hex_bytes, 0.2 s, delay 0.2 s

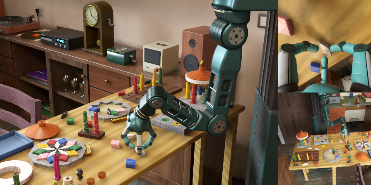R 0 759 1322, 0 100 0, 88 0 -47, 33, tips 0 -26 135, 21 12 136, -21 12 135. Base. Camera 1615, 0 37 93, 100 0 0

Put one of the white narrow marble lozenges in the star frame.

7FF800806800800800CC78007FF8088218098108017FF806800800800
